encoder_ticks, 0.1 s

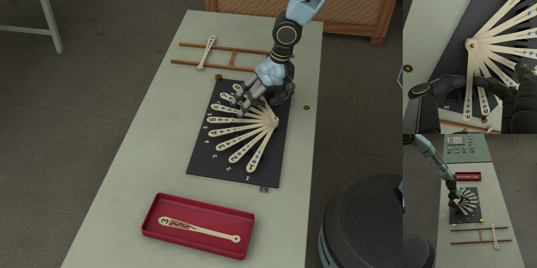R joints 21 26 7 128 4 18 -32, 589 -117 50, 16 4 -99, 96 22 16, 16, tips 0 -21 158, 30 104 172, 0 18 160, -30 103 172. Torso joints 507. Camera 855 937 1008, -3 -70 -71, -100 8 -4
2287,2348,2130,3499,2097,2253,1688,16,0,-21,158,30,104,172,0,18,160,-30,103,172,507

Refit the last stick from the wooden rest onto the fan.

2290,2335,2131,3495,2097,2271,1687,19,0,-23,158,30,122,160,0,21,160,-30,119,161,507
